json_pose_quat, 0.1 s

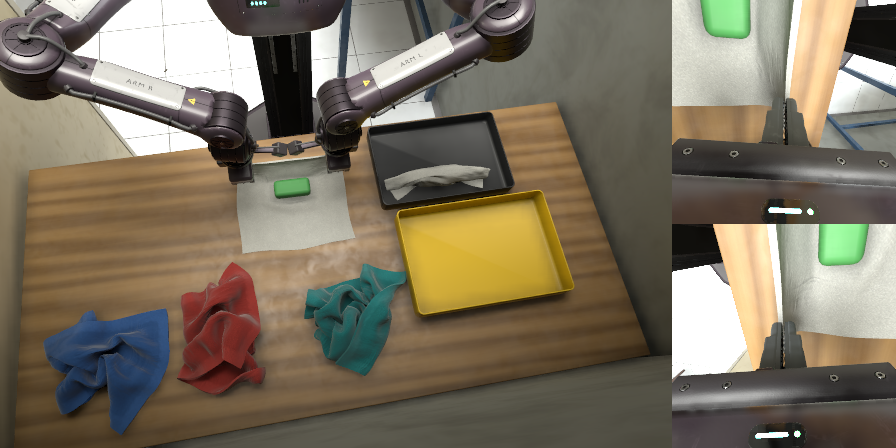R 347 -125 65, -27 0 -96, 96 0 -27, 2. L 348 77 64, -27 0 -96, -96 0 27, 2. Base. Camera 838 -23 1012, -32 8 -94, 15 99 3
{"right": {"position": [0.347, -0.125, 0.065], "rotation": [0.097, -0.701, -0.700, 0.098], "gripper": 0.002}, "left": {"position": [0.348, 0.077, 0.064], "rotation": [0.096, 0.701, -0.700, -0.096], "gripper": 0.002}, "base": [0.000, 0.000, 0.000]}

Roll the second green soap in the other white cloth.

{"right": {"position": [0.361, -0.125, 0.070], "rotation": [0.123, -0.697, -0.696, 0.122], "gripper": 0.000}, "left": {"position": [0.363, 0.076, 0.069], "rotation": [0.122, 0.697, -0.695, -0.125], "gripper": 0.000}}
